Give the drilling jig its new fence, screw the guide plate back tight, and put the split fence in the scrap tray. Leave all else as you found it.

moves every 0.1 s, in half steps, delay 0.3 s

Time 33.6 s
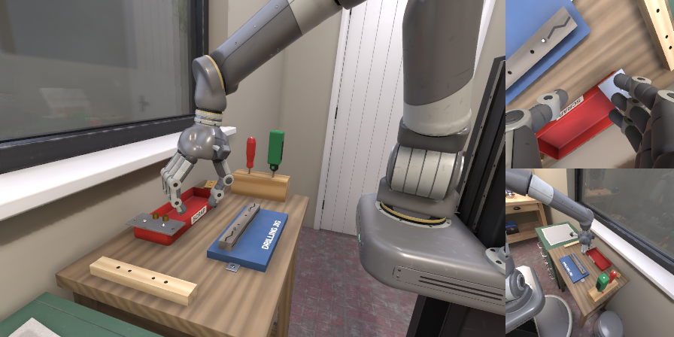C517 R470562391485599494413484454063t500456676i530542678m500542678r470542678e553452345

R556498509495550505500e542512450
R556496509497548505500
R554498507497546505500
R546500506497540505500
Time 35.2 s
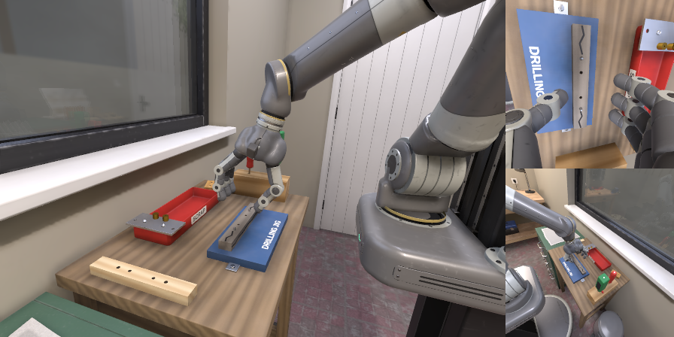C517 R496561395473596504409473532063t500456676i530542678m500542678r470542678e575458322

R496552501497500472500t500505500i500495500m500495500r500495500
R498548500499500482500
R500538500499500494500t500504500i500495500m500495500r500495500
R502520500t500504500m500498500r500498500
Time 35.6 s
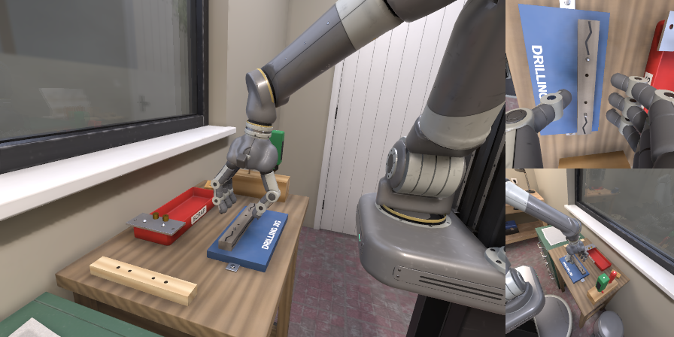C517 R495569395488599503406488532054t500461676i530537678m500538678r470538678e565458325

R500504500500500500500t500512497i500493499m500494499r500494499
R500500500t500503500i500498500m500499500r500499500
Rt500498500i500501500m500499500r500499500
Rt500501502i500497501m500497501r500497501
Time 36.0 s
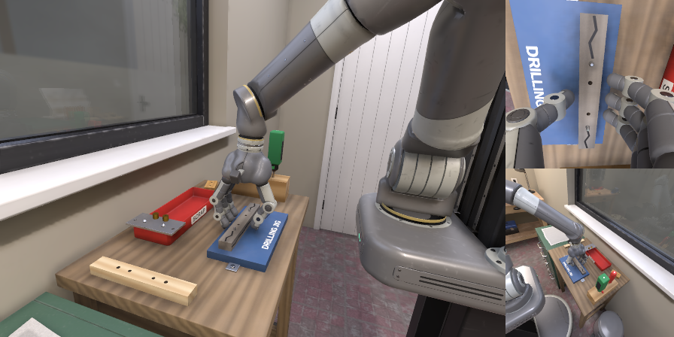C517 R495575395494600502406494532044t500466676i530532678m500533678r470533678e556460327

Rt500506501i500490501m500489501r500489501
Rt500507500i500493500m500493500r500493500
Rt500507498i500496499m500497499r500497499
Rt500515495i500493497m500494497r500494497
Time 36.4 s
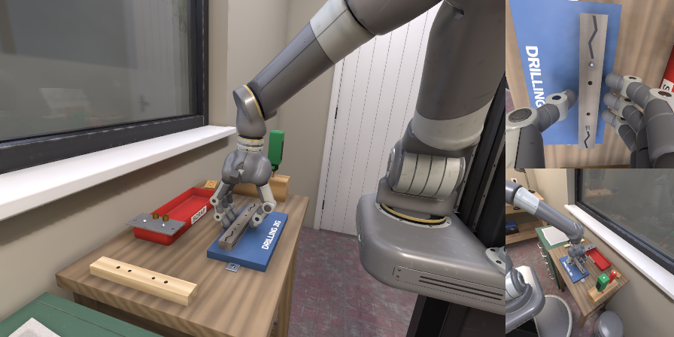C517 R495575395494600502406494532037t500469676i530529678m500530678r470530678e556460327

Rt500522491i500489496m500489496r500489496
Rt500522491i500488496
Ri500488496m500489497r500489497
hold
hold
